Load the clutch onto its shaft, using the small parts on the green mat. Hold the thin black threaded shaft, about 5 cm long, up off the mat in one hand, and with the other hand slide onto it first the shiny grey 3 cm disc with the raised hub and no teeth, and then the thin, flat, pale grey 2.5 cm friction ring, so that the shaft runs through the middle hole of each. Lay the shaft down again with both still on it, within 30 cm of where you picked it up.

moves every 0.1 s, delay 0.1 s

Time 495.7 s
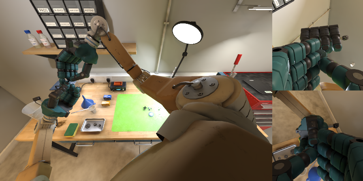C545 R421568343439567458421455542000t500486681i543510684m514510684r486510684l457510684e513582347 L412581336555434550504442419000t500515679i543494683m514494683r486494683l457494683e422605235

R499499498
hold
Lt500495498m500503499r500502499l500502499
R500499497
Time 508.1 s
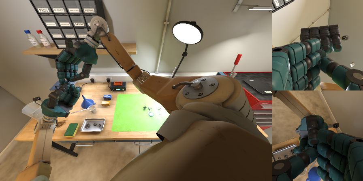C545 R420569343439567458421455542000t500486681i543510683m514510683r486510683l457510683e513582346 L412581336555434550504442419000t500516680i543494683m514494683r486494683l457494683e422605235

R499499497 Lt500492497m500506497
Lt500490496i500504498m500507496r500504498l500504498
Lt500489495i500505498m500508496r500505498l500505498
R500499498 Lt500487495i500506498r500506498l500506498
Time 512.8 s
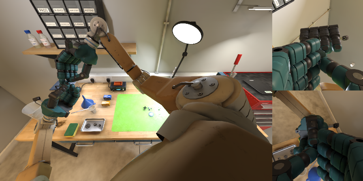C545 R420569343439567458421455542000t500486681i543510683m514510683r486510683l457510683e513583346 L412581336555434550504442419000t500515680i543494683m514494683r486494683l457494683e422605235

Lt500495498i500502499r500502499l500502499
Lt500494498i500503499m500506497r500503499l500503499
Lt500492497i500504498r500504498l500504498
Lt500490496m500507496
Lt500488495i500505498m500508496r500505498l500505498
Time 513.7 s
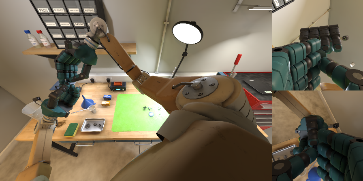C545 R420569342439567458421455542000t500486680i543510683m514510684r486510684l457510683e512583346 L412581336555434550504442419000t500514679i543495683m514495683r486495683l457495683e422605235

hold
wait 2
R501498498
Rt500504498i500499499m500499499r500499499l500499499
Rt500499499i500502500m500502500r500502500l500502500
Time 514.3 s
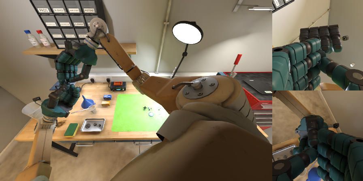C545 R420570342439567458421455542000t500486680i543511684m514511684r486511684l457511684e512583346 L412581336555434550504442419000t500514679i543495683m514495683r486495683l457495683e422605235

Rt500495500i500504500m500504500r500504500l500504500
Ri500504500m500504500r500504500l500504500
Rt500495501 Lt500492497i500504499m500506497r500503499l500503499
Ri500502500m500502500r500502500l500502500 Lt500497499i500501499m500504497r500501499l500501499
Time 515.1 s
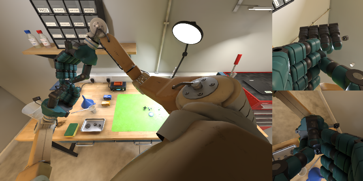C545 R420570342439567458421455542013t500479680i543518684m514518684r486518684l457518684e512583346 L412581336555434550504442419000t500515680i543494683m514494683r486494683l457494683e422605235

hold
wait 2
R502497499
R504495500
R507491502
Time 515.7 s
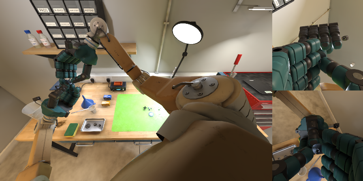C545 R420569343439567458421455542016t500478680i543519684m514519684r486519684l457519684e513583346 L412581336555434550504442419000t500515680i543494683m514494683r486494683l457494683e422605235

R511487505
R514483508
R516482509
R513485506
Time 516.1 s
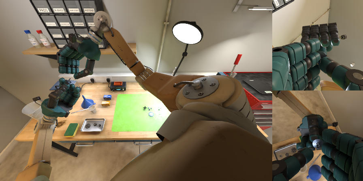C545 R425564346439567458421455542016t500478680i543519684m514519684r486519684l457519684e517579350 L412581336555434550504442419000t500515680i543494683m514494683r486494683l457494683e422605235

R508489503
R503493500
hold
hold
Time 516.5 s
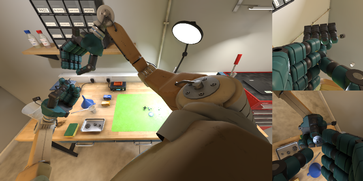C546 R428560348439567458421455542016t500478680i543519684m514519684r486519684l457519684e520575353 L412581336555434550504442419000t500515680i543494683m514494683r486494683l457494683e421605235

hold
R502500499499502499500t500497500i500503500m500503500r500503500l500503500
R503502501498504498500t500495500i500505500m500505500r500505500l500505500
R504504503497506497500
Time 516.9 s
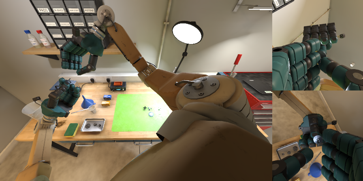C546 R428561348439568459422457544018t500477680i543521684m514521684r486521684l457521684e520575353 L412581336555434550504442419000t500515680i543494683m514494683r486494683l457494683e422605235

R505506504495507496500
R506509506494510495500
R507511508493513494500
R509512508493514493500
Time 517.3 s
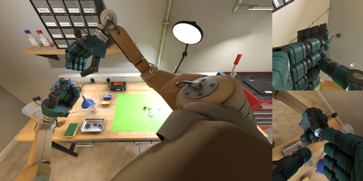C546 R430565352439569461426466557025t500473680i543524684m514524684r486524684l457524684e524576353 L412581336555434550504442419000t500515680i543494683m514494683r486494683l457494683e422605235

R510513508492514493500
R510512508492515493500
R510513508492515493500
R510513508493515493500
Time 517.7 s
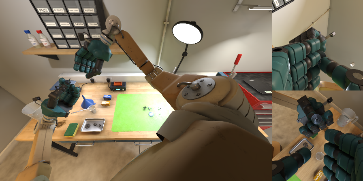C546 R435571356438571467438482576025t500473680i543524684m514524684r486524684l457524684e530579352 L412581336555434550504442419000t500515680i543494683m514494683r486494683l457494683e421605235

R511513508493515493500
R512512507492515493500
R512513507492515494500
R513514507493515494500
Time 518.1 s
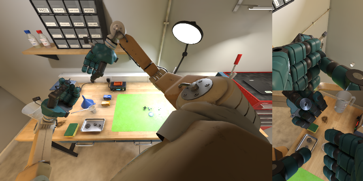C546 R439578360439574472456498590025t500473680i543524684m514524684r486524684l457524684e536581352 L412581336555434550504442419000t500515680i543494683m514494683r486494683l457494683e421605235

R514514507493515493500
R514513506493516494500
R513513506493516494500
R514513506493515494500
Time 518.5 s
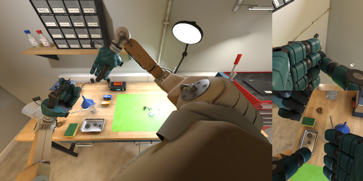C546 R445585364440577478480512597025t500473680i543524684m514524684r486524684l457524684e544583351 L412581336555434550504442419000t500515680i543494683m514494683r486494683l457494683e421605235

R515513505493515494500
R516514505493516494500
R516514505494516494500
R516514504494516494500
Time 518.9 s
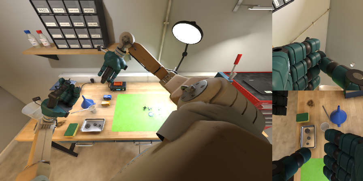C546 R452592368442580484505523597025t500473680i543524684m514524684r486524684l457524684e551584350 L411581336555434550504442419000t500515680i543494683m514494683r486494683l457494683e421605235

R517513504493516495500
R518514503493516495500
R518514503494516495500
R518513503494516495500
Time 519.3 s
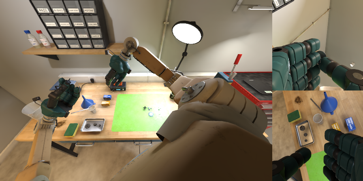C546 R459599370446583489531532590025t500473680i543524684m514524684r486524684l457524684e559584348 L411581336555434550504442419000t500515680i543494683m514494683r486494683l457494683e421605235

R518514503494516494500
R518514503494516494500
R518514502494516495500
R519514501495517496500
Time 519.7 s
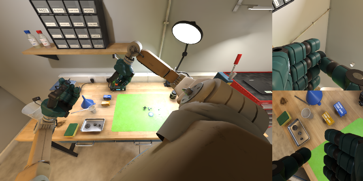C546 R467606372451587494554536576025t500473680i543524684m514524684r486524684l457524684e566584346 L411581336555434550504442419000t500515680i543494683m514494683r486494683l457494683e421605235

R520514501495517495500
R521513501494516495500
R520513501494516495500
R520514501495517496500
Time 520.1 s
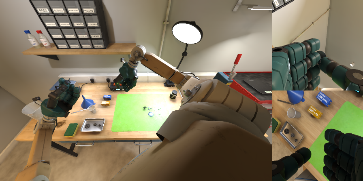C545 R476613374456590498574538556025t500473680i543524684m514524684r486524684l457524684e574583343 L411581336555434550504442419000t500515680i543494683m514494683r486494683l457494683e421605235

R521514500495517496500
R521514499495517495500
R521514499495517495500
R521513499495517496500
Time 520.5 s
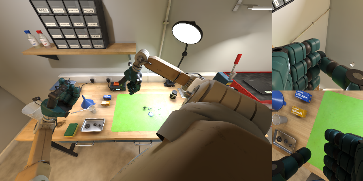C546 R485620374462593501588536531025t500473680i543524684m514524684r486524684l457524684e581582340 L411581336555434550504442419000t500515680i543494683m514494683r486494683l457494683e420604236

R522513499495517496500
R522514499496517496500
R522514498496517496500
R522514498496517496500
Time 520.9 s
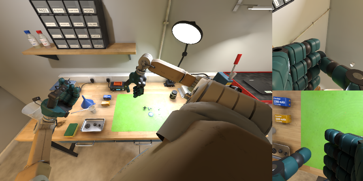C545 R494627375468595504595532504025t500473680i543524684m514524684r486524684l457524684e587580337 L411581336555434550504442419000t500515680i543494683m514494683r486494683l457494683e420604236

R521513498496517496500
R522513497496517496500
R522513497496517496500
R522513497496518496500
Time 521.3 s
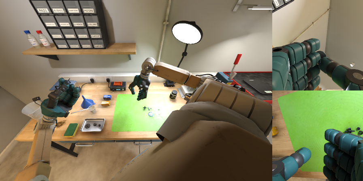C545 R504634374475597505594525476025t500473680i543524684m514524684r486524684l457524684e593578334 L411581336555434550504442419000t500515680i543494683m514494683r486494683l457494683e420604236

R522513497496518496500
R523514497497517497500
R522513497497517497500
R522513497497517496500
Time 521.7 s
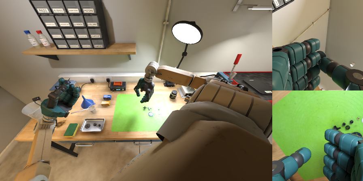C545 R513641374481598505585519451025t500473680i543524684m514524684r486524684l457524684e598577330 L411581336555434550504442419000t500515680i543494683m514494683r486494683l457494683e420604236

R522513497497518496500 Lt500495498m500504498
R522513496497518497500
R522512496498518497500
R522512496498518497500
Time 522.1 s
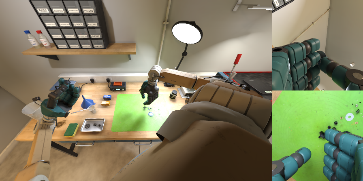C545 R523648373487599504569512428025t500473680i543524684m514524684r486524684l457524684e601576327 L411581336555434550504442419000t500515680i543494683m514494683r486494683l457494683e420604236

R521513495498517497500
R521513495498517497500
R521513496498518497500
R521512495498518498500
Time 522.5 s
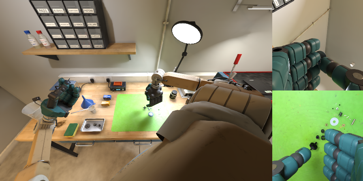C545 R532655372493600504547507412025t500473680i543524684m514524684r486524684l457524684e605576324 L411581336555434550504442419000t500515679i543494683m514494683r486494683l457494683e420604236

R521512494498518498500
R521511495499517497500
R519511495499516497500
R516509495499514498500
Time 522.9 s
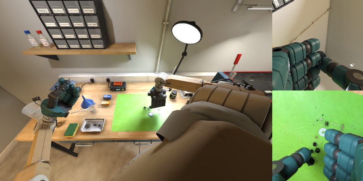C545 R541661370497600502522503402025t500473680i543524684m514524684r486524684l457524684e607575320 L411581336555434550504442419000t500515679i543494683m514494683r486494683l457494683e420604236

R513506496499511498500
R509504497500507499500
R506502497500505499500
hold
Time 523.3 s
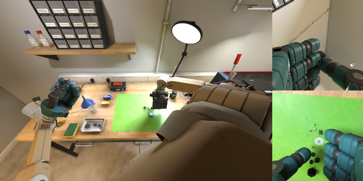C545 R546664369499600501507501400025t500473680i543524684m514524684r486524684l457524684e609576318 L411581336555434550504442419000t500515679i543494683m514494683r486494683l457494683e420604236

R501498498
hold
hold
R500501498500501500500t500501500i500499500m500499500r500499500l500499500
R500505497t500503499
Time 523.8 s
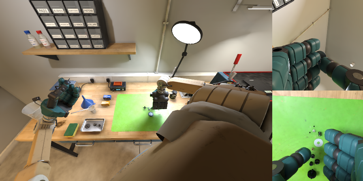C545 R547665369500600501505501400025t500473680i543524684m514524684r486524684l457524684e609576318 L411581336555434550504442419000t500515679i543494683m514494683r486494683l457494683e420604236

R499510497500502500500t500502500i500498500m500498500r500498500l500498500
R499512496500503500500i500499500m500499500r500499500l500499500
R499512497t500502500i500499500m500499500r500499500l500499500
R499509497501501500500t500499500
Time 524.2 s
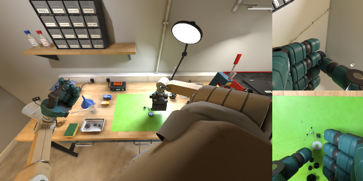C545 R547670368500600501502501400022t500475680i543523684m514523684r486523684l457523684e607582315 L411581336555434550504442419000t500515679i543494683m514494683r486494683l457494683e420604236

R500505498t500502500i500498500m500498500r500498500l500498500
R500502498i500498500m500498500r500498500l500498500
R500500499i500499500m500499500r500499500l500499500
Rt500503500i500499500m500499500r500499500l500499500
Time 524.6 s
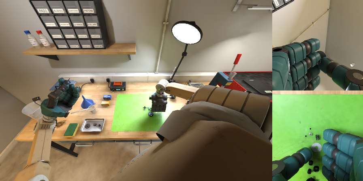C545 R546673368500600501501501400019t500476680i543521684m514521684r486521684l457521684e606586313 L411581336555434550504442419000t500515679i543494683m514494683r486494683l457494683e420604236

Rt500501500
Rt500502500i500499500m500499500r500499500l500499500
Rt500502500i500497500m500497500r500497500l500497500
R500500499t500501500i500499500m500499500r500499500l500499500
R500502499t500502500i500499500m500499500r500499500l500499500
R500503499t500500501
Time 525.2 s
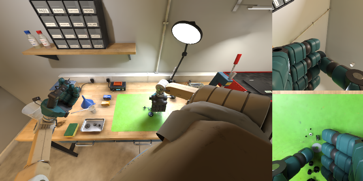C545 R546674368500600501501501400015t500478680i543519683m514519683r486519683l457519683e606586313 L411581336555434550504442419000t500515679i543494683m514494683r486494683l457494683e420604236

R501502499t500502500i500499500m500499500r500499500l500499500
R501501499i500498500m500498500r500498500l500498500
R500501498i500499500m500499500r500499500l500499500
R500501498t500503499i500499500m500499500r500499500l500499500
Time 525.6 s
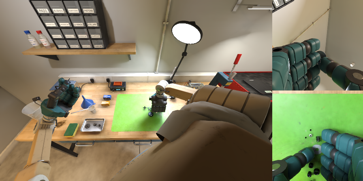C545 R546675368500600501501501400012t500479680i543518683m514518683r486518683l457518683e605588312 L411581336555434550504442419000t500515679i543494683m514494683r486494683l457494683e420604236

R500500499t500501500
Rt500502499i500499500m500499500r500499500l500499500
hold
Rt500501500i500499500m500499500r500499500l500499500
Rt500501500
Rt500501500
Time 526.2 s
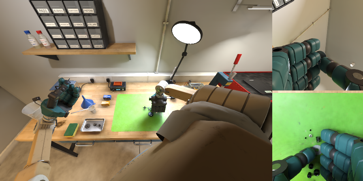C545 R546676368500600501501501400009t500482680i543516683m514516683r486516683l457516683e604589312 L411581336555434550504442419000t500515679i543494683m514494683r486494683l457494683e420604236

Rt500502500
hold
R500499498t500500501
Rt500499501
hold
Rt500499500
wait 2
R501499499
hold
